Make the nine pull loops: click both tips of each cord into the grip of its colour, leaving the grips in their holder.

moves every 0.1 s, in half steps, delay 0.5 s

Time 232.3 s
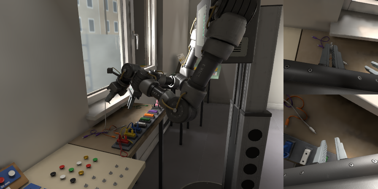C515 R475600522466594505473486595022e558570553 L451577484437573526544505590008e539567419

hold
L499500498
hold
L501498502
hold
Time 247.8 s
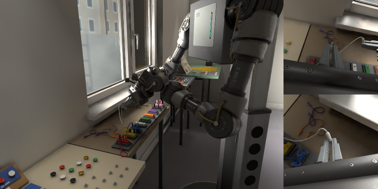C515 R469597517440579486467491594008e546559586 L473578472425557533542503591008e565571400

R493528512511492473500e366400545 L467506515495496494500
R497536512512490468500e397416520 L462506518494496492500
R503542505513488465500e416434495 L457508518492496493500
R503542501512486464500e427444477 L457506518492496493500
R503542501512486464500e437454465 L461508516494496492500
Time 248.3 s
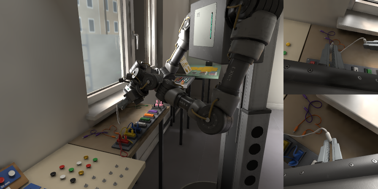C515 R466599518453588489462491592008e530556576 L467579475426561530541505591008e559569406

R502540499510486464500e442458456 L472506511495498494500
R503540501511486466500e448462449 L486502507
R503536501510490473500e458470449 L495500503
R502532499509494481500e468478451
R500532500507496488500e476484458
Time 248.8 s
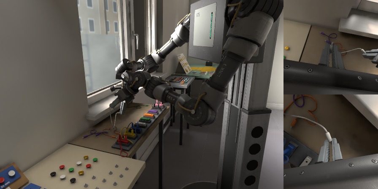C515 R466610520484599496450495586008e508539574 L456581480430568523537508592008e549565416

R500530500507498490500e480488463
R500524500506500493500e487492468
R500516500505500496511e492494477
R500508500
hold
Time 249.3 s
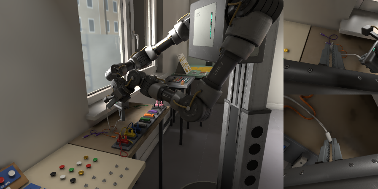C515 R467620520506600504442500582008e498532562 L454582481431569522537508592008e547564418

hold
R500500500
R496500497
R493500494e492490488
R489500490499500498500e488486479
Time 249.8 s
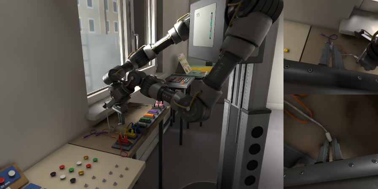C515 R467624520510599507442500582019e495530556 L454582481431569522537508592008e547564418

R484500490501500497500e489486472
R484500490e490490469
R486500489
R489500492
hold
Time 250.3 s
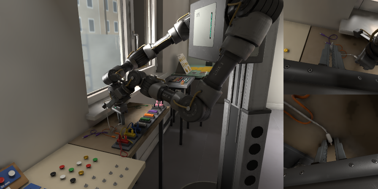C515 R465624519510599507442500582019e494529554 L454582481431569522537508592008e547564418

R498500501
hold
hold
R500500500
hold
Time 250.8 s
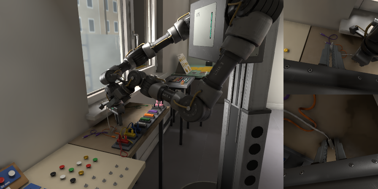C515 R462624517511599508442500582019e493527549 L454582481431569522537508592008e547564418

hold
L502498499
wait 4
R499502498
hold
hold
hold
R499502498500500500481
hold
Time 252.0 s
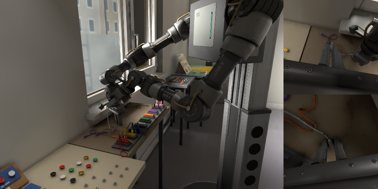C515 R462624517511599508442500582019e493527549 L455582481431569522537508592008e547564417

L500500500
hold
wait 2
R500496500499500503500
R500482500496500506500
R500468500489502510500
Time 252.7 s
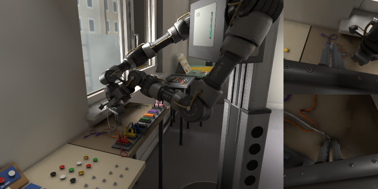C515 R462624517511599508442500582009e492527548 L455582481431569522537508592008e547564417

R504454498480504514500
R507448497473506517500
R507446497469508519500
R510444498473508522500
R509440500481510525500
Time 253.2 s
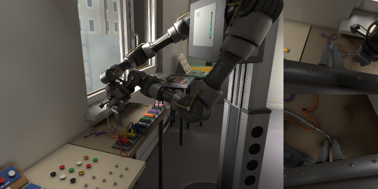C515 R462620517507600504443500582008e493527555 L454582480431569522537508592008e547564417

R510440502493512528500 L507500492
R508444503505514529500 L521502479502498499500
R511452499508514527500 L540508457503498501500
R511462490504508522500 L559510437505498502500
R518474476493500519500 L574512426505498502500
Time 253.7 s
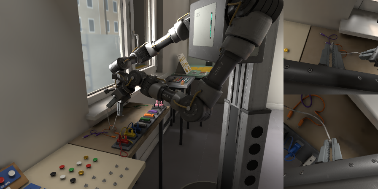C515 R464606516487598482448509585008e501526581 L455582481431569522537508592008e547564418

R527484463478492515500 L578512422505496502500
R533490453469488514500e549524548 L576514422505496502500
R535490448467484515500 L576514422507494501500
R541488441470484516500 L575512423507494501500
R547486434473484522500 L571512425505492502500e582488424
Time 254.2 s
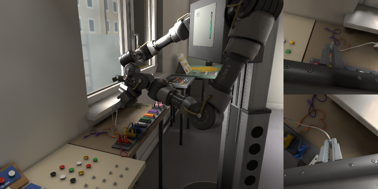C515 R467594515464592485454497589008e504525586 L467584468430568523536506593008e559569405

R548484429477490526500 L556510441504494503500e562486438
R549484431483496530500 L535506462503496501500
R542488443489500527500e592592475 L516504482
R527492463493502519500e586578471 L504502494
R514496482497504512500
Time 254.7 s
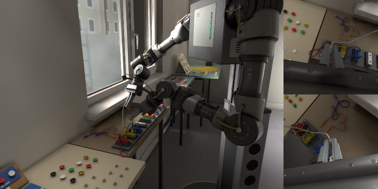C515 R477591500456579457443512581008e518534595 L487587448428565523531501595008e582571385

L500500500
hold
hold
hold
hold
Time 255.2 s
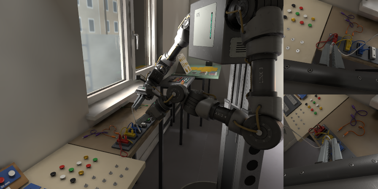C515 R487588487442564450440508580008e537552590 L492588442427565522529500596008e588569379

hold
hold
hold
hold
hold
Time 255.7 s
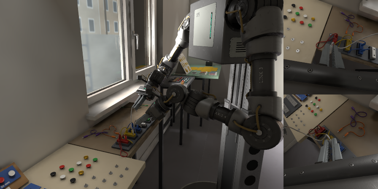C515 R487588487441564450441508580008e538553590 L492588442427565522529500596008e588569379

hold
hold
hold
hold
hold
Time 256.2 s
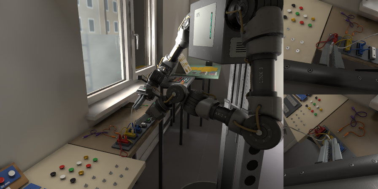C515 R487588487441564450441508580008e538553590 L492588442427565522529500596008e588569379

hold
hold
hold
hold
hold
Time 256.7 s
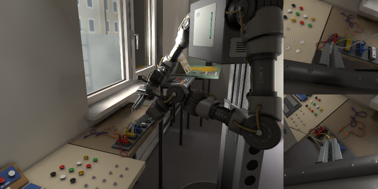C515 R487588487441564450441508580008e538553590 L492588442427565522529500596008e588569379

hold
hold
hold
B500500499
B500500490
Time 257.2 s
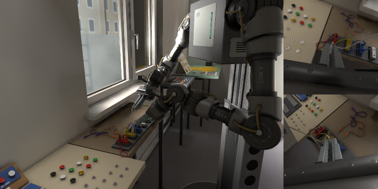C515 R487588487441564450441508580008e538553590 L492588442427565522529500596008e588569379

B500500473
L499500503 B500500456
R500500504 B500500444
B500500439
B500500442
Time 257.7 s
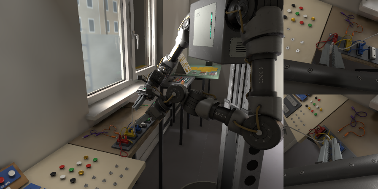C515 R487588488441564451441508581008e539553591 L492588443427565523530500595008e587569380

B500500451
L501500497501500502500 B500500464
B500500482
R499500498
R498500496 L501500497
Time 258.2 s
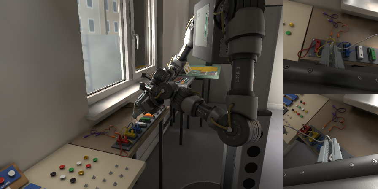C515 R491588511432564464459508591008e563553601 L487588466433565537549500587008e567569385

hold
hold
hold
hold
hold
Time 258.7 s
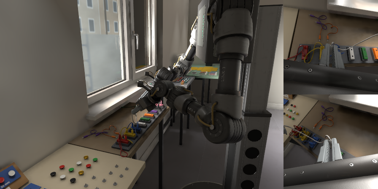C515 R493588518430564468465508593008e571553603 L486588474436564542555500584008e561569387

hold
hold
hold
hold
hold
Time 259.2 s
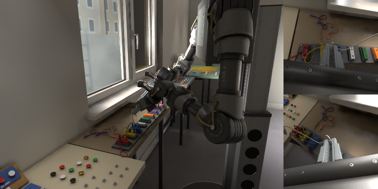C515 R493588518430564468465508593008e571553603 L486588474436564542554500584008e562569387

hold
R499506494497498504500 L503504496504504505500
R498514486494494511500 L506510493509508509500
R495526476490492520500 L513516490513514514500
R494534468487492528500 L518522487518518520500
R492536468489498534500 L521524484522522523500
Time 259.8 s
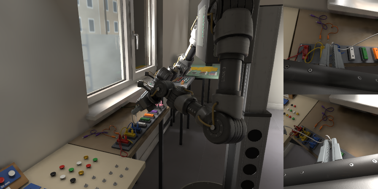C515 R493588518430564468465508593008e571553603 L486588473436564542554500584008e562569387

R491536471494506534500 L521524484520522524500
R493534477496516533500 L519520484516518521500
R493530481498522529500 L515514489512514516500
R495528485499526527500 L508508494507508510500
R494526487498530525500
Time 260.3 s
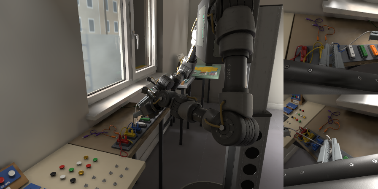C515 R492595512421546460458508591008e580560596 L489592471434548558565498576008e565563373

R495524489499528521500
R496522491499524516500
R499522494498516510500
R501520497500508504500
R500520500
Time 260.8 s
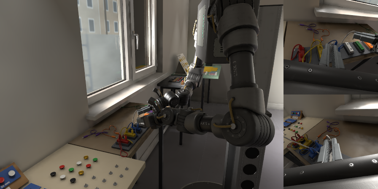C515 R490603507405522476476501597008e589571573 L493596468436534569573500568008e568560366

R500518500
R500514500
R500510500
hold
hold
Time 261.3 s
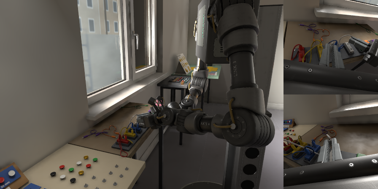C515 R489609505402514488488500599008e591574559 L492596468436534568573500569008e568560366

hold
hold
R500512500
R500520500
R500524500
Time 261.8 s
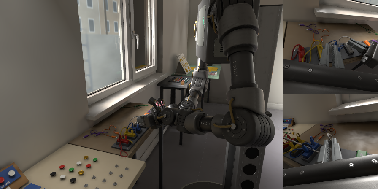C515 R489611505402514488488500599008e591574558 L493596468436534568573500569008e568560366

R500526500e491500495
R500524500
hold
hold
R500514500
R500504500500498491514
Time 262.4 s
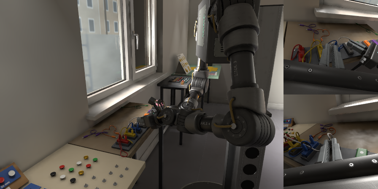C515 R490612506401511488488500599008e590574557 L493595468435534568573500569008e568560367

R500502500
hold
hold
R503498501 L503500501
R510496502 L505504515503506501500
R520490504501500497500 L510508535505512502500
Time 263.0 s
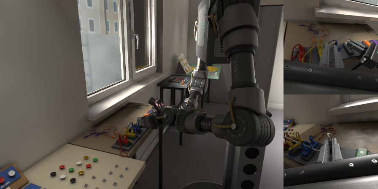C515 R489612506402513488488501599009e590574558 L492596468436534568573500569008e568560366

R526470503503500488500 L515514561509514505500
R524448504503500479500 L523518582512512507500
R516442515506502471500 L524520595513502509500
R506452526508502465500 L519522593510490511500
R502474537512500464500e486494531 L508526587510486511500
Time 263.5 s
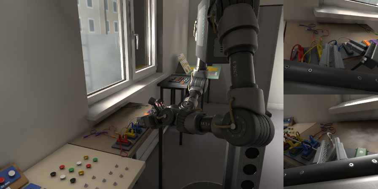C515 R491612506402514487487500599022e592574560 L493596470437533571575500566008e567561368

R499492549512500464500 L499530578510488511500
R499502554511502462500 L495530555506492508500
R499504555511502462500 L495526531504496503500
R501504550508502461500 L496522511
R502504552506502460500 L499520503
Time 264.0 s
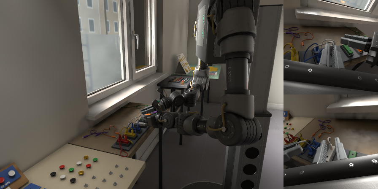C515 R495600510408538490488498599022e594572569 L498601493436520575576499565008e572571391

R502504552505504463500 L500516500
R502502552505504464500e488494512 L500514500
R502500532502504477500
R501500513 L502506499
hold
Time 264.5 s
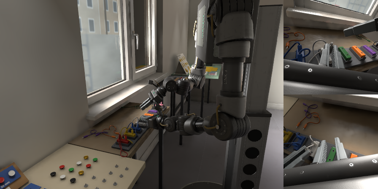C515 R495600524427568495487493599022e587570576 L497608503432514572573500569008e572574402

hold
L502512499
L502520499
R500500500 L500526500
L500530500
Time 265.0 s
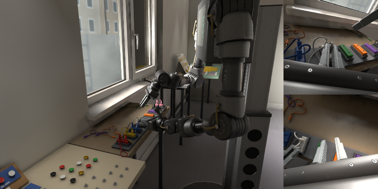C515 R496600532443582499488493599022e587570576 L497610503432513572573500569008e572574403

hold
L500522500
hold
hold
L500512500
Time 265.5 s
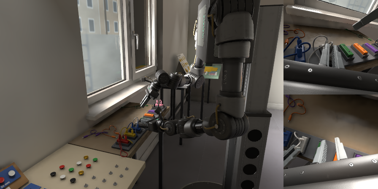C515 R496600532442582499489493599022e587570576 L497612503432511572572500569008e572574405

L502504499494502496514
R498500501502500499500 L502502499
hold
L500498500
R501500497 L501498497
R498496501497498495500 L507496492
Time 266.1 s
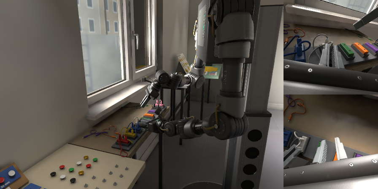C515 R496600532442582499489493599022e587570576 L497612503432513572573500569010e572574404

R498498514497498488500 L515490484498500496500
R505504531497502479500 L518468481491498491500
R505504540498504472500e505516387 L515448480485498487500e508490456
R504504542499504470500e471506434 L502444481476498487500
R502502541500506471500e457500487 L485454483471496489500
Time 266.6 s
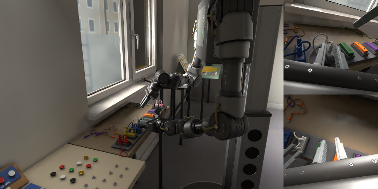C515 R495600532444583498488493599022e587570574 L497612503432514572573500568022e573574403

R500500529501506479500e461498511 L473474480467492496500
R501500517501504488500 L466492474464490504500
L465500468463490506500
R500498500502500499500 L464502466463490506500
L462504467462492504500
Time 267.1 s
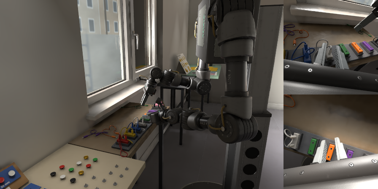C515 R496600541464593498490498599022e588575551 L499600497433532567572505570022e574572395

L461504468463496502500
L461502468462498500500
L462502465462498498500
L462502465462500498500
L462502465463504495500
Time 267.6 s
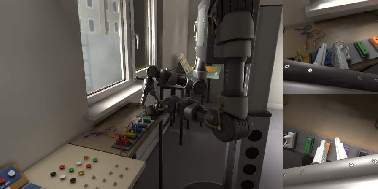C515 R496600543469595500491498600022e585574553 L490600489427549547565531569022e572573400

L462502465464506493500
L460502466464508490500
L460502466465512487500
L461502463467514487500
L461502463468516484500
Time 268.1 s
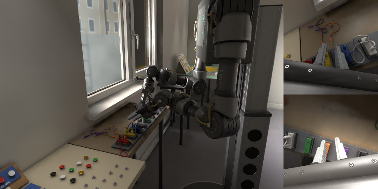C515 R496600544469595500491498600022e585574553 L479600480428563528566552554022e564574407

L459502464472518482500
L457500465475520481500
L462500465477522480500
L462500465481526478500
L459500464485526476500
